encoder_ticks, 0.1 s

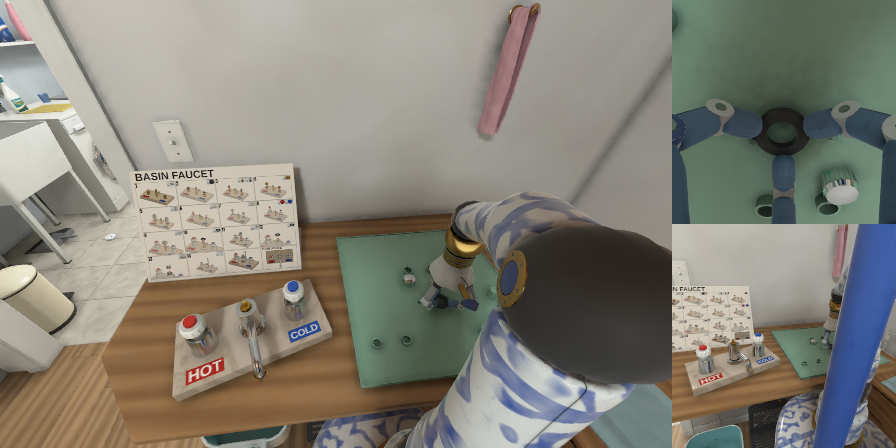R joints 65 4 37 121 -3 56 -80, 360 -167 28, 0 -1 -100, 58 81 -1, 33, tips 0 -26 133, 21 12 132, -21 12 133. Torso joints 374. Base. Camera 25 139 570, 77 -11 -62, -14 -99 0
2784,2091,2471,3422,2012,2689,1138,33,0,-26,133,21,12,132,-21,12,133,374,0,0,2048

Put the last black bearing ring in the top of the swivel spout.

2764,2017,2484,3409,2065,2759,1129,18,0,-21,130,15,9,129,-14,7,129,374,0,0,2048
